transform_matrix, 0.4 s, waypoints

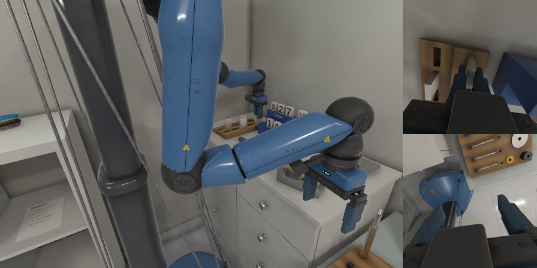R 305 -290 132, 0 0 -100, 0 -100 0, 94. L 610 435 69, 5 1 -100, 12 -99 0, 16. Base. Camera -63 -545 512, 28 86 -42, 94 -34 -7
right matrix: 1.000 0.000 -0.001 0.305 0.000 -1.000 0.000 -0.290 -0.001 0.000 -1.000 0.132; gripper: 0.094
left matrix: 0.991 0.125 0.051 0.610 0.125 -0.992 0.008 0.435 0.052 -0.001 -0.999 0.069; gripper: 0.016
base: 0.000 0.000 0.000

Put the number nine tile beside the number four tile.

right matrix: 1.000 0.000 0.000 0.305 0.000 -1.000 0.000 -0.290 0.000 0.000 -1.000 0.132
left matrix: 0.991 0.125 0.051 0.610 0.125 -0.992 0.007 0.435 0.051 -0.001 -0.999 0.071; gripper: 0.000
